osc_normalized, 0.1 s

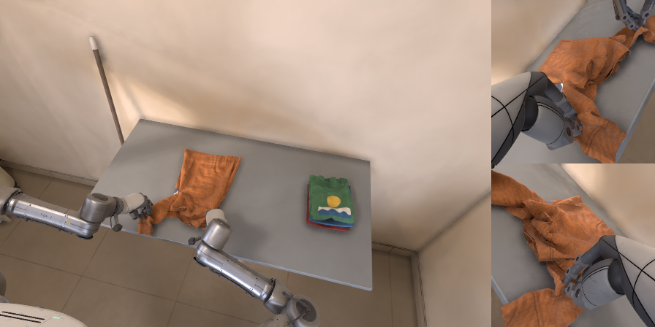R 571 -137 41, 3 0 -100, 92 38 3, 0, tips 19 51 131, 27 61 135, 5 59 134, -11 56 132. L 556 136 59, 3 -1 -100, -87 48 -4, 0, tips 18 -48 131, 19 -63 136, 7 -60 135, -11 -55 131. Base. Camera 99 -358 1104, 60 13 -79, 23 -97 1

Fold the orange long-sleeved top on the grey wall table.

[0.005, -0.034, 0.012, -0.002, -0.002, 0.071, 1.00, 0.000, 0.000, 0.000, 0.000, 0.000, 0.000, 0.000, 0.000, 0.000, 0.000, 0.000, 0.000, 0.008, 0.034, 0.005, 0.001, 0.000, -0.032, 0.99, 0.000, 0.000, 0.000, 0.000, 0.000, 0.000, 0.000, 0.000, 0.000, 0.000, 0.000, 0.000, 0.000, 0.000, 0.000]
